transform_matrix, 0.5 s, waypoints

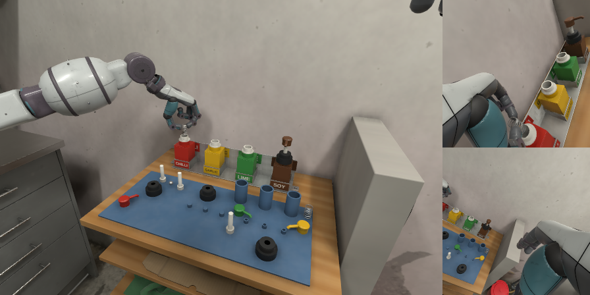R 521 -330 509, 0 0 -100, 100 0 0, 119, tips 21 -14 152, 30 130 154, 6 130 155. L 911 206 151, 6 -3 -100, -86 50 -6, 6, tips 24 -38 133, 27 -73 135, 9 -56 79. Camera 255 -270 472, 80 40 -44, 46 -89 2
right matrix: 0.000 1.000 0.000 0.521 1.000 0.000 0.003 -0.330 0.003 0.000 -1.000 0.509; gripper: 0.119; thumb: 0.021 -0.014 0.152; index: 0.030 0.130 0.154; middle: 0.006 0.130 0.155
left matrix: -0.503 -0.863 0.055 0.911 -0.865 0.502 -0.031 0.206 -0.001 -0.063 -0.998 0.151; gripper: 0.006; thumb: 0.024 -0.038 0.133; index: 0.027 -0.073 0.135; middle: 0.009 -0.056 0.079

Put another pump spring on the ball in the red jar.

right matrix: -0.001 1.000 0.001 0.521 1.000 0.001 0.000 -0.330 0.000 0.001 -1.000 0.509
left matrix: -0.502 -0.865 -0.006 0.909 -0.865 0.502 -0.004 0.206 0.006 0.003 -1.000 0.144; gripper: 0.000; thumb: 0.026 -0.044 0.131; index: 0.028 -0.068 0.133; middle: 0.009 -0.055 0.079
